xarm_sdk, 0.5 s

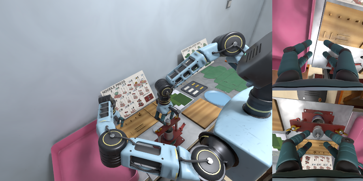R 358 104 243, 0 0 -100, -9 100 0, 36, tips 19 -26 131, 19 26 131, -19 25 131, -19 -25 131. L 564 330 175, 0 0 -100, 18 -98 0, 28, tips 18 22 131, 19 -22 131, -19 -23 131, -19 23 131. Base. Camera 11 429 832, 70 -37 -61, -57 -80 -17
right.set_servo_cartesian([358.1, 103.9, 243.2, -180.0, -0.1, -175.0])
right.set_gripper_position(276)
right.move_thumb(18.8, -26.0, 130.7)
right.move_index(18.6, 26.5, 130.9)
right.move_middle(-18.6, 24.5, 130.8)
right.move_ring(-18.6, -24.6, 130.7)
left.set_servo_cartesian([564.2, 330.0, 175.0, 179.9, -0.2, 10.1])
left.set_gripper_position(215)
left.move_thumb(18.3, 22.4, 130.8)
left.move_index(18.6, -22.1, 131.0)
left.move_middle(-18.6, -22.6, 130.8)
left.move_ring(-18.6, 22.5, 130.9)
base.move(0.0, 0.0, 0.0)

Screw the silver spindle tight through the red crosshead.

right.set_servo_cartesian([350.5, 117.5, 244.0, -179.8, 0.1, -125.7])
right.set_gripper_position(277)
right.move_thumb(18.9, -26.1, 130.6)
right.move_index(18.6, 26.4, 130.8)
right.move_middle(-18.6, 25.4, 131.0)
right.move_ring(-18.6, -25.4, 130.8)
left.set_servo_cartesian([564.4, 329.9, 175.0, 179.9, -0.2, 10.1])
left.set_gripper_position(217)
left.move_thumb(18.3, 21.9, 130.8)
left.move_index(18.6, -22.0, 130.9)
left.move_middle(-18.6, -22.4, 130.8)
left.move_ring(-18.6, 23.0, 130.9)
